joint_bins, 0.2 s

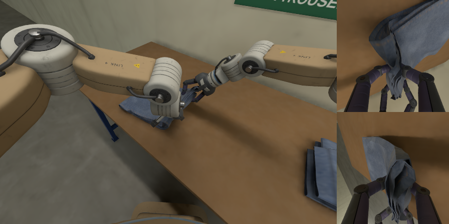R joints 98 16 -112 66 -31 20 -82, 572 -45 905, 26 60 -75, -48 -60 -64, 7, tips 0 -10 143, 0 13 145. L joints 100 -6 -104 89 -73 -30 50, 484 -1 893, 60 -10 -79, 59 73 35, 8, tips 0 15 144, 0 -9 142. Torso joints 453. Base. Head 3 49. Camera 105 4 1319, 66 4 -75, 6 -100 0

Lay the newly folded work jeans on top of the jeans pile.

128 128 128 128 128 129 128 0 128 128 128 128 128 128 128 131 130 130 130 130 127 0 128 135 133 128 120 136 128 128 128 128 128 128
